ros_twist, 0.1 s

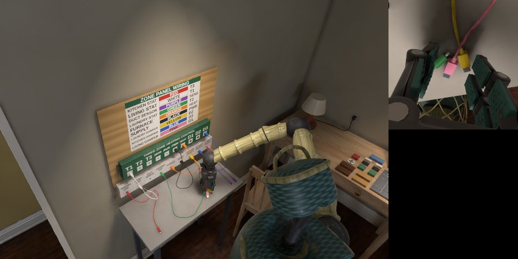R 690 -30 56, -3 1 -100, -14 -99 -1, 48. Camera -235 454 1332, 72 -29 -63, -34 -94 5

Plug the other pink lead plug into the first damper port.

twist: {linear: {x: 0.005, y: -0.011, z: -0.045}, angular: {x: 0.01, y: -0.06, z: -0.21}}
gripper: {position: 0.021}
